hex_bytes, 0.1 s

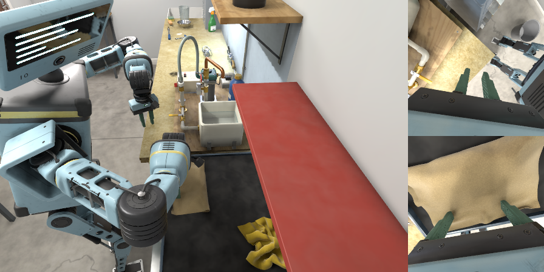R -96 733 548, -1 100 0, 5 0 -100, 108. L -245 646 805, 0 100 -1, -86 -1 -52, 28. Base. Camera 746, 0 67 74, 100 0 0

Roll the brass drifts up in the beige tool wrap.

7E0804800800800800043800800800800800800BE4800800800
